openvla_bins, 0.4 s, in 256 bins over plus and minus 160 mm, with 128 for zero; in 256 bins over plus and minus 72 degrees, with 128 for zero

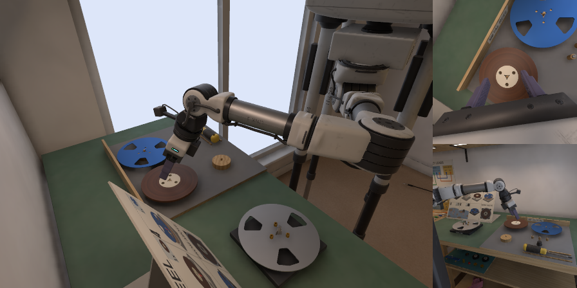R -128 61 699, -42 71 56, 22 -52 82, 67. Camera 520, -1 -84 -55

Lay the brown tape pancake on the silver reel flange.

123 137 138 130 125 127 155
